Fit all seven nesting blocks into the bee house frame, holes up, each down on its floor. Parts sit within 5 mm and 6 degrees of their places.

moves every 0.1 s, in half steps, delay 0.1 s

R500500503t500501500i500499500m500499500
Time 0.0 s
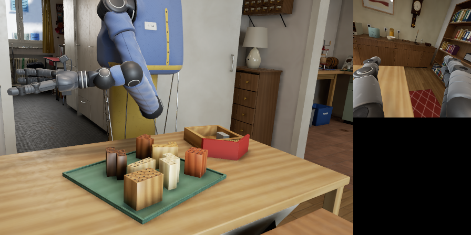C514 R377535492405507469469487594152t500408677i515590678m485590678e473577615

R509500502504492508500t500509500i500491500m500491500
R521502499511478522500t500512500i500488500m500488500
R531504497513470531500t500511499i500489499m500489499
R531504497515468532500t500508499i500490499m500490499e415558581
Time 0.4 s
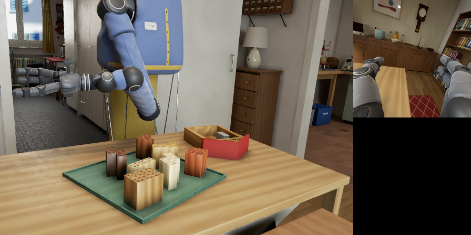C514 R379536491408500460461479590138t500419677i515579679m485579679e470581621

R531504497515468532500t500506500i500489500m500489500
R533506493517464537500t500506500i500488500m500488500
R539506493518460542500t500506500i500488500m500488500
R542504492519456546500t500507500i500488500m500488500
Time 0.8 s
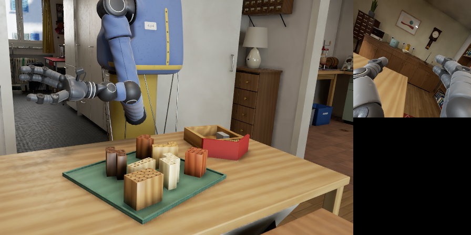C514 R387536488423484438449457574116t500427677i515566678m485566678e451592639

R542506492521454547500t500508500i500488500m500488500
R542508492521454547500t500509500i500488500m500488500
R542506490523454549500t500509500i500490500m500490500
R542506490521456550500t500509500i500495500m500495500
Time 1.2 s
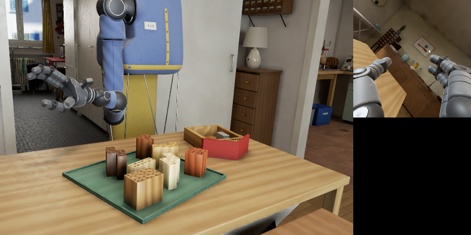C514 R398537485459475412450425544088t500439677i515549678m485549678e410599659

R542508490521456550500t500510500i500497500m500497500
R542508490523456549500t500510500i500498500m500498500
R540506488523458549500t500499500i500498500m500498500e330458492
R539506490521462547500t500505499i500493499m500493499e347450477
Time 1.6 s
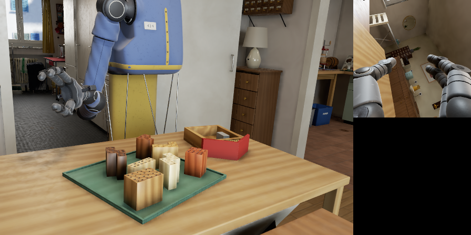C514 R407538482491481402468408521075t500449677i515547678m485547678e382596662

R537506489521464545500t500502500i500499500m500499500e343438462
R538506487521464545500t500510500i500495500m500495500e367438452
R541506487521462550500t500502500i500503500m500503500e413454446
R544508487523462554500i500503500m500503500e447466432
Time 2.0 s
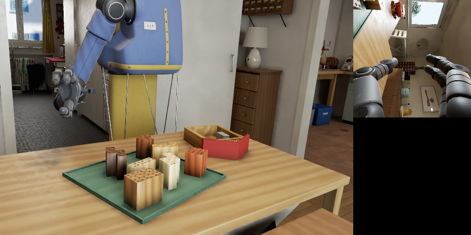C514 R418541478524501403504400500066t500454677i515543678m485543678e351584654

R545510485523464554500e465468413
R545510482522466556500e477466392
R545514482523466557500e490466372
R547514483522466556500e507464357
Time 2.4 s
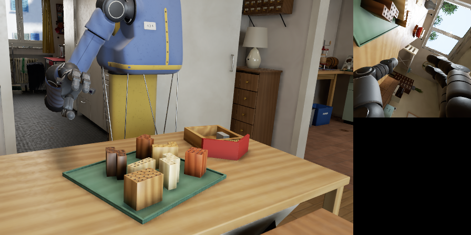C514 R429545475540529413545411491071t500452676i515546678m485546678e349579635

R545514485520468555500e493446351
R544514484519470553500e463414345
R541514484517472549500
R538516484517472547500
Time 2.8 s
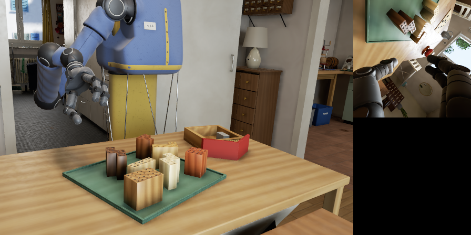C514 R438549472542552426574433494071t500452676i515546678m485546678e348571613

R540516486515474542500
R537516486513476538500e496404379
R536516487511478534500e493398390
R532516489512480533500e505406401
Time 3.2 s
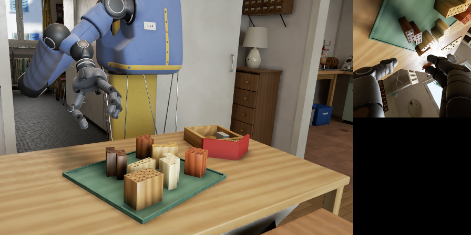C514 R446554469535570438591458504071t500452676i515546678m485546678e344551587

R527516491512482527500e527434419
R528514494510484523500e537456435
R527514496508486522500e532454441
R525512494508486522500e519432438
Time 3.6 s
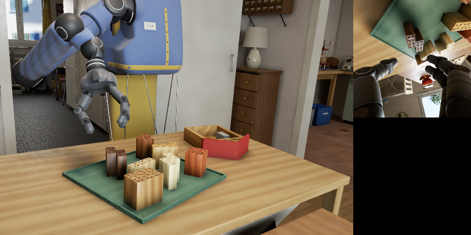C514 R452558467527580447596477514071t500452676i515546678m485546678e348537570

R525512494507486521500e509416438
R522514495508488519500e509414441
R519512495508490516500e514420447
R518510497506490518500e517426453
